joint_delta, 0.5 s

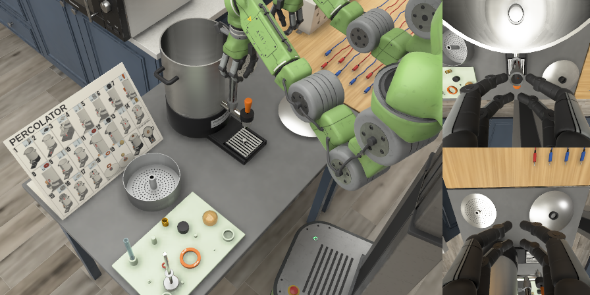R joints 23 -9 89 30 123 144 -65, 493 -370 270, 0 0 -100, -97 26 0, 12, tips 19 -14 146, 18 14 147, -18 14 147, -18 -14 146. L joints -31 15 83 12 55 -142 159, 515 -61 320, 0 0 -100, -30 -95 0, 28, tips 19 23 146, 18 -22 145, -18 -10 143, -18 10 143. Torso joints 818. Base. Camera 137 813 1256, 26 -53 -81, -89 -45 1

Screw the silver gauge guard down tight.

R500499500501500500500500t500500500i500500500m500500500 L496505498494496505611498t500497501i500501501m500491504r500510504 B500500500
